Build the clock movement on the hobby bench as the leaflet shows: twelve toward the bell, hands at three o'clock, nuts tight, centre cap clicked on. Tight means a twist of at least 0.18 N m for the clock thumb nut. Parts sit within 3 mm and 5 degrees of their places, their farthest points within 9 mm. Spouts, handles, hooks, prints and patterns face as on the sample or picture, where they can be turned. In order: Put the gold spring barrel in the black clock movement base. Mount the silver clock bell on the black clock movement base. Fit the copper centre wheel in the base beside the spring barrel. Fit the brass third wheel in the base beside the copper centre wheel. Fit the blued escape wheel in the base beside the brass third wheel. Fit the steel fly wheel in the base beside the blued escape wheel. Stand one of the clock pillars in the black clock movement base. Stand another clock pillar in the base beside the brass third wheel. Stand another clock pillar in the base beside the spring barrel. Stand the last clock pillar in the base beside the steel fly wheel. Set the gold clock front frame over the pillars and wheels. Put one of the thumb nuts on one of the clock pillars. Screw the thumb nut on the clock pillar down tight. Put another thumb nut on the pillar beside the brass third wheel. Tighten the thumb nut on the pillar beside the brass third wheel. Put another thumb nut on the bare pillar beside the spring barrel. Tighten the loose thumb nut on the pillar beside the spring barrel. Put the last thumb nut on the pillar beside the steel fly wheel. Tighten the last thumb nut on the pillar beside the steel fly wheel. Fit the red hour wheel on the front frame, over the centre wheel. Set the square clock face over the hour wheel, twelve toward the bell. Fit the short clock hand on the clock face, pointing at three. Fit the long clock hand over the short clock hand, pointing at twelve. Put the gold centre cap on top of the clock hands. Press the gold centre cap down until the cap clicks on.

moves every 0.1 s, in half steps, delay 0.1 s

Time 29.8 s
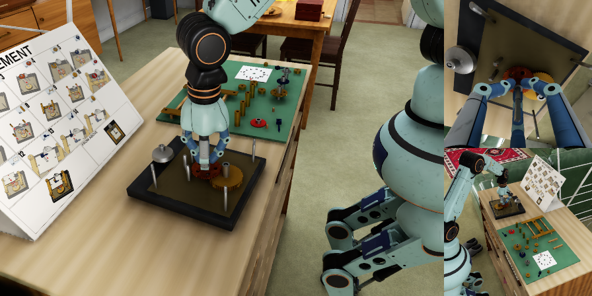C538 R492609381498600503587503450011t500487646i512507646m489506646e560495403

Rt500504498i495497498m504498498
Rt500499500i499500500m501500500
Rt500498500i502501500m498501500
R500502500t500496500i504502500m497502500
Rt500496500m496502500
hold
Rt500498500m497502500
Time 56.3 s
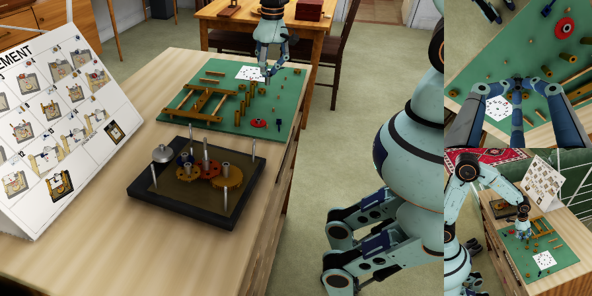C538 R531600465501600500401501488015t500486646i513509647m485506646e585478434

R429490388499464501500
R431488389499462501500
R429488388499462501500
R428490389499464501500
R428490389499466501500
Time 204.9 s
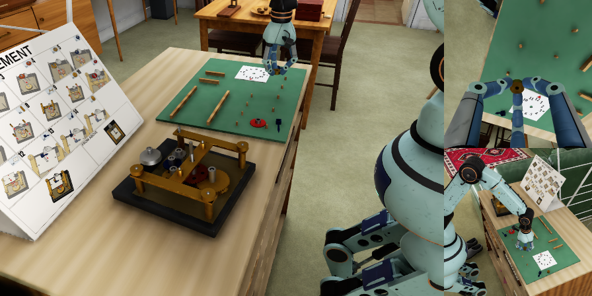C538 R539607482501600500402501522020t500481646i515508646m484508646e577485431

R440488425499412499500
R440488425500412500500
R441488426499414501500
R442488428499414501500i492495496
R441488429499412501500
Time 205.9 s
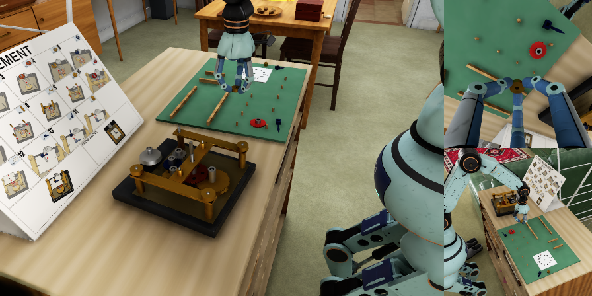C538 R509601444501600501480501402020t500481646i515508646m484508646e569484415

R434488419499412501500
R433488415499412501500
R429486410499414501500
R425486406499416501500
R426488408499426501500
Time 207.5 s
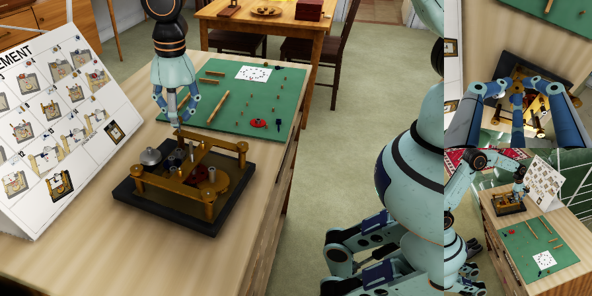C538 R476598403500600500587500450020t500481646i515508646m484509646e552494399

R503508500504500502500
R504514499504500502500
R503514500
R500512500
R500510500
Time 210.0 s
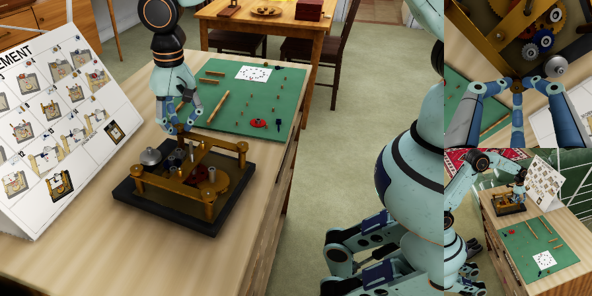C538 R476603403503600498403503522020t500481646i515508646m484508646e549497400

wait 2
Rt500506497i494497497m505495497
Rt500502499i498499499m502498499
Rt500499500i501501500m499501500
Rt500497500i503502500m497502500
Rt500495500i504502500m496503500
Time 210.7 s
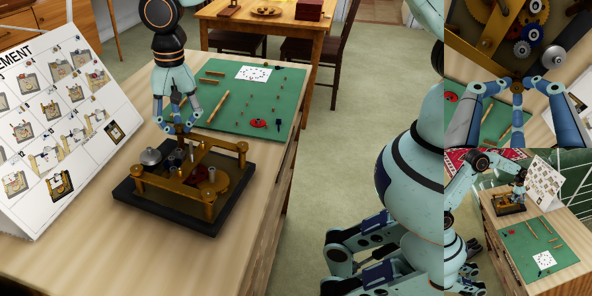C538 R476603403502600498405503531024t500479646i517509646m483509646e549497400

Rt500492500i507505500m493505500
Rt500495501i506504501m494504501
hold
R497500500
R489498505i501501500
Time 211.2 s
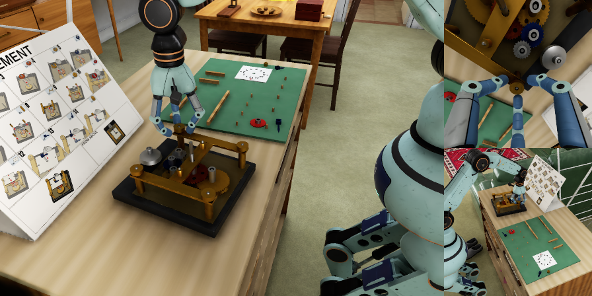C538 R476603403502600498405503531039t500473647i523513646m476514647e549497400

R479498507500498500500
R476500492500492500500
R475500477500484500500t500501499
R472500477501480501500t500504499
R471500487501480501500t500505498
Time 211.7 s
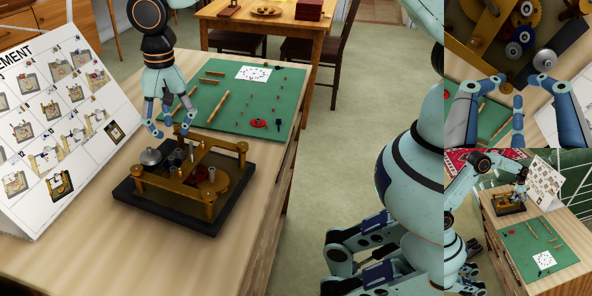C538 R470603401503600498402503521042t500469647i524514646m476514647e546501399

R473500504499480501500t500505499
R480500516499480501500t500503499
R489500529500480500500
R499502534500480500500
R512502530500480500500t500497501
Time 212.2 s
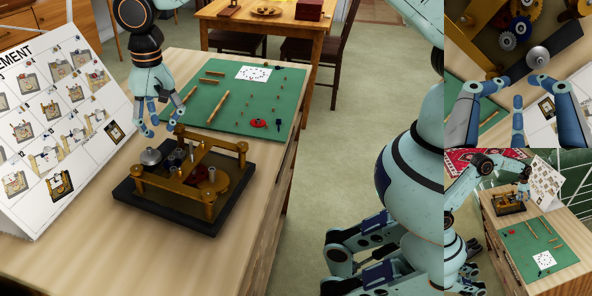C538 R465603405503600498400503503037t500476645i524514646m476514647e543505401

R523500522501480501500
R527498508501480501500t500496502
R526500492500480500500t500495502
R522500477500480500500
R519502465500480500500
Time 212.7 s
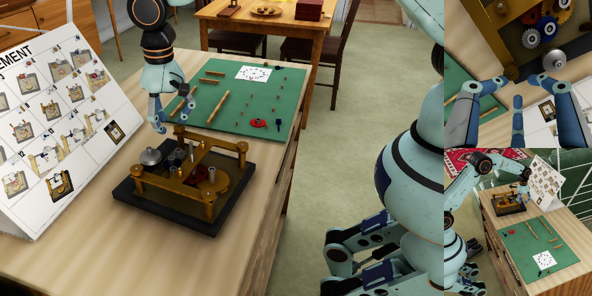C538 R472603406502600499401502484040t500472647i524514646m476514647e547500401

R511500456500480500500t500499500
R500500453500480500500t500502499
R488500462500482500500t500504499
R479500475500482500500t500505498
R476502492500480500500t500504499
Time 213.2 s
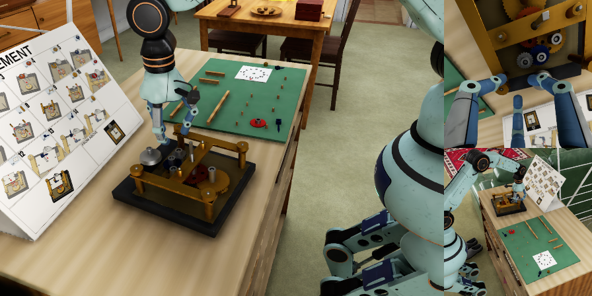C538 R471603396503600500406503466041t500470647i524514646m476514647e546500397

R474500505500480500500
R477500519500480500500t500502500
R481502532500480500500
R495502535500480500500
R508502531500480500500t500496501
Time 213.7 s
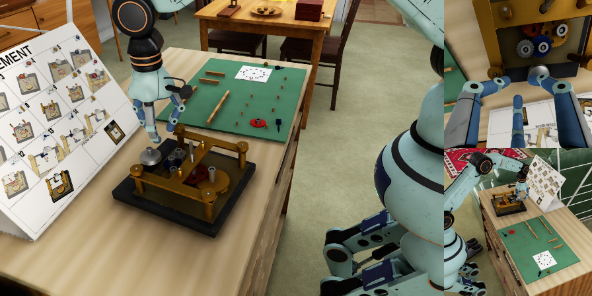C538 R466603401503600500414503450037t500476645i524514646m476514647e543504398

R519500520500480500500t500495501
R525500506500480500500
R530500491500480500500t500497501
R533500480500480500500
R531500468500480500500
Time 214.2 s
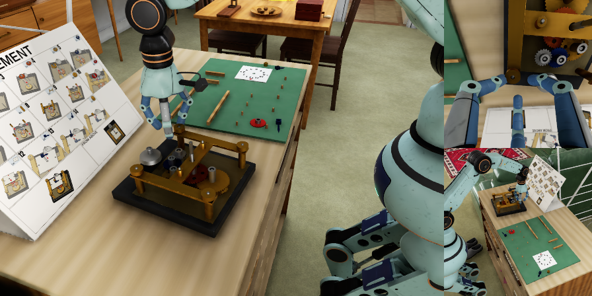C538 R473603402503600501425503434042t500469647i524514646m476514647e547499399

R522500462500480500500
R509500463500482500500t500504499
R495500469500482500500t500505499
R484500480500480500500t500504499
R473500489500480500500t500504499
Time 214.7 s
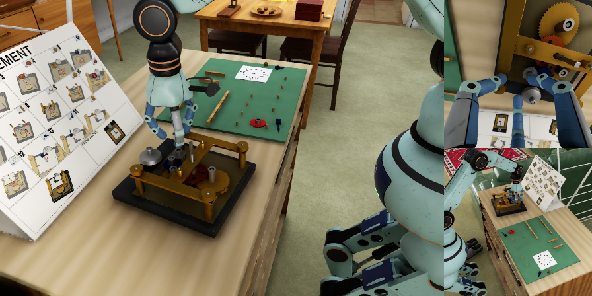C538 R475603394503600501439503421041t500471647i524514646m476514647e548498395

R470500503500480500500t500503499
R466500519500480500500
R477502528500480500500
R491502531499480501500t500496501
R508500526499480501500t500496501
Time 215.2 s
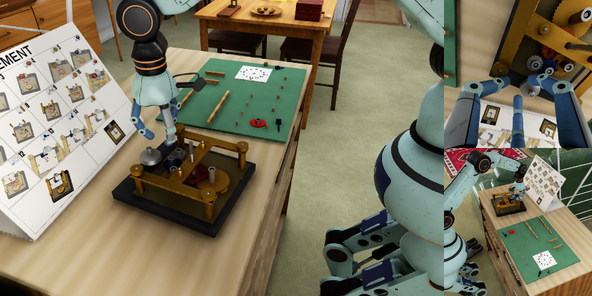C538 R469603398503600501454503411037t500476645i524514646m476514647e545502397

R519500520500480500500t500495501
R529500519500482500500
R536500521500484500500t500497501
R531498515500490500500
R518498508500494500500t500500501
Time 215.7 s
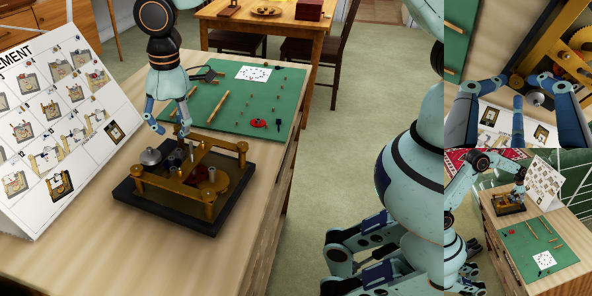C538 R475603403502600501468502405041t500471647i524514646m476514647e548498399

R506502503t500501500
hold
R500500500t500501499
hold
R500500497
R495500486
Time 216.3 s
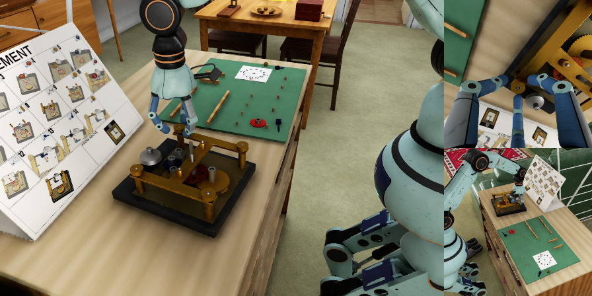C538 R477603403502600501469502405040t500472646i524514646m476514647e550496399

R495500474
R508500473
R522500474t500502500
R519500471500500500500t500505499
R504500469t500506499
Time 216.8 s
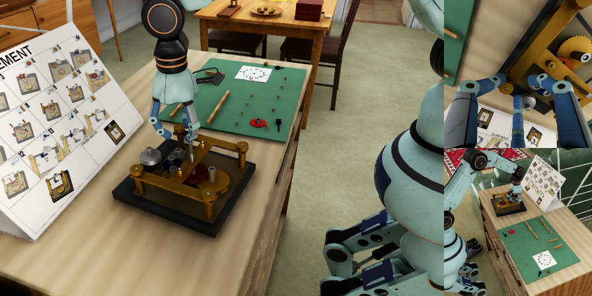C538 R479603397502600502469502405041t500470647i524514646m476514647e551495396

R485500476
R472500482t500504499
R463500496
R460502510
R468502525t500498501
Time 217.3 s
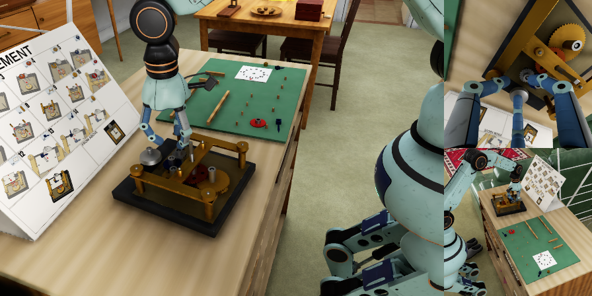C538 R472603393502600502469503405037t500477645i524514646m476514647e547499395

R481502532t500496502
R496500531t500495502
R513500526t500495501
R528500515
R537500504t500496501
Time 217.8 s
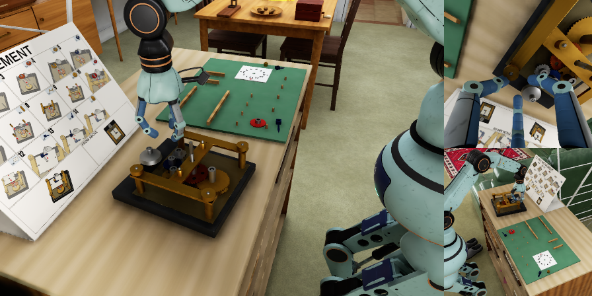C538 R472603400502600502470502405040t500472647i524514646m476514647e547499398

R541500488t500498500
R536498477t500502499
R521500469t500504499
R504500469t500505499
R487500474t500505499
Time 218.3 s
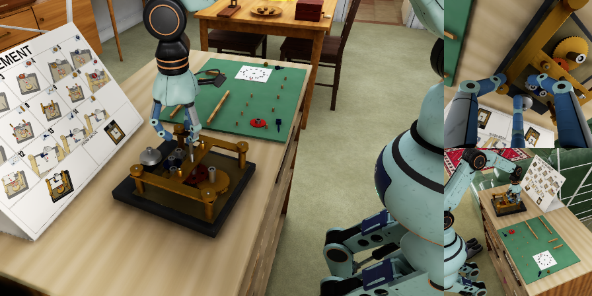C538 R479603396502600502469502405042t500468647i524514646m476514647e551495396

R472500482
R463500496
R457500510t500501500
R468502525t500498501
R481502532t500496501
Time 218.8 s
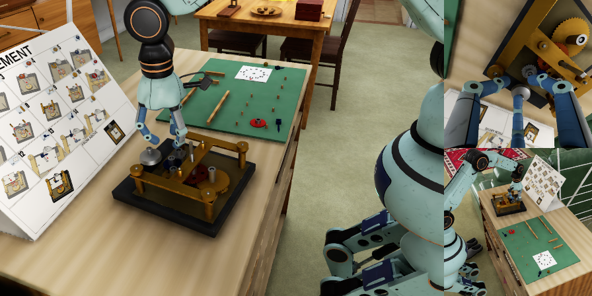C538 R471603395502600502469502405037t500476645i524514646m476514647e546500395

R498500530
R513500526t500495501
R526500516t500496501
R537500504
R541500488
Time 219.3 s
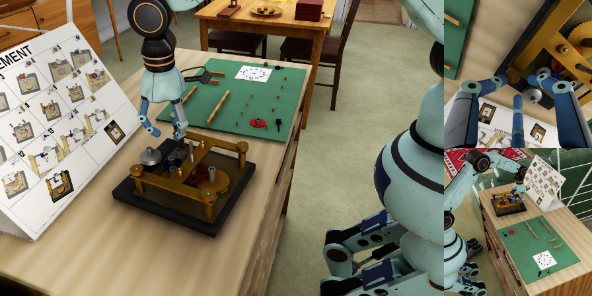C538 R474603401502600502470502405042t500468647i524514646m476514647e548498398

R536498477
R521500469t500504499
R504500469t500505499
R487500474t500505499
R472500482
